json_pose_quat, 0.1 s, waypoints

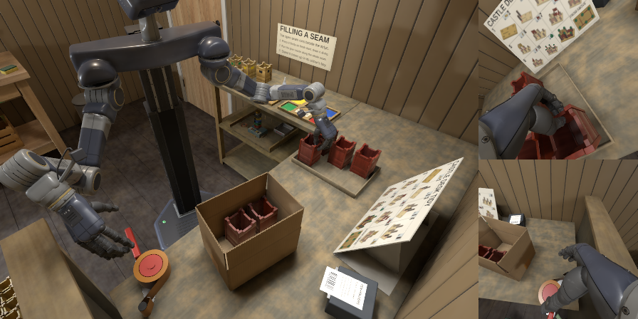R 572 -260 303, -17 49 -86, 99 9 -14, 96, tips 15 -12 123, 21 106 124, 4 107 125, -13 107 122, -29 105 102. L 387 535 109, -16 -5 -99, -94 -29 17, 3, tips 15 -37 124, 23 -55 125, 6 -54 125, -10 -41 57, -22 -41 52. Base. Camera 1048 -147 862, -67 31 -67, 44 90 -3
{"right": {"position": [0.572, -0.260, 0.303], "rotation": [0.237, -0.664, -0.698, -0.123], "gripper": 0.096, "thumb": [0.015, -0.012, 0.123], "index": [0.021, 0.106, 0.124], "middle": [0.004, 0.107, 0.125], "ring": [-0.013, 0.107, 0.122], "little": [-0.029, 0.105, 0.102]}, "left": {"position": [0.387, 0.535, 0.109], "rotation": [0.067, 0.802, -0.591, -0.050], "gripper": 0.003, "thumb": [0.015, -0.037, 0.124], "index": [0.023, -0.055, 0.125], "middle": [0.006, -0.054, 0.125], "ring": [-0.010, -0.041, 0.057], "little": [-0.022, -0.041, 0.052]}, "base": [0.000, 0.000, 0.000]}

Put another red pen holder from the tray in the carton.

{"right": {"rotation": [0.240, -0.665, -0.696, -0.123], "middle": [0.004, 0.107, 0.126], "little": [-0.028, 0.104, 0.102]}, "left": {"position": [0.387, 0.535, 0.169], "rotation": [0.071, 0.802, -0.591, -0.047], "gripper": 0.000, "thumb": [0.018, -0.058, 0.116], "index": [0.021, -0.044, 0.121], "middle": [0.005, -0.045, 0.121], "ring": [-0.011, -0.042, 0.056], "little": [-0.022, -0.042, 0.051]}, "base": [0.000, -0.001, 0.000]}
